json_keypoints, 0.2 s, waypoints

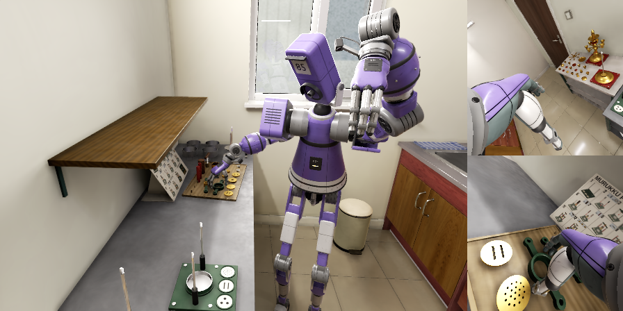R -11 -517 30, 1 -1 -100, 71 -70 1, 74, tips 15 3 124, 23 92 125, 6 91 125, -10 40 66. L 586 121 620, 0 0 -100, -100 0 0, 96, tips 15 12 123, 21 -106 124, 4 -106 125, -13 -107 122. Base. Camera 1240 104 783, -85 -36 -38, -39 92 0
{"right": {"points": [-12.3, -515.9, 150.5, -44.4, -484.0, 29.9, 22.5, -549.6, 31.1], "thumb": [15.0, 2.6, 124.5], "index": [23.5, 91.6, 125.5], "middle": [6.3, 90.9, 125.5], "ring": [-9.7, 40.2, 65.9]}, "left": {"points": [585.7, 121.6, 740.2, 527.7, 121.4, 620.3, 643.7, 121.4, 620.2], "thumb": [15.1, 12.0, 123.1], "index": [21.1, -105.7, 124.2], "middle": [4.0, -106.2, 125.3], "ring": [-12.5, -106.9, 121.5]}, "base": [0.0, 0.0, 0.000]}

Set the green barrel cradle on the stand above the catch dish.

{"right": {"points": [-11.9, -516.3, 145.3, -44.2, -484.3, 24.7, 22.8, -550.1, 25.9], "thumb": [15.0, 2.3, 124.4], "index": [23.6, 91.9, 125.4], "middle": [6.4, 90.8, 125.4], "ring": [-9.8, 40.5, 65.1]}, "left": {"points": [585.9, 122.0, 740.0, 527.8, 121.7, 620.0, 643.8, 121.8, 620.0]}}
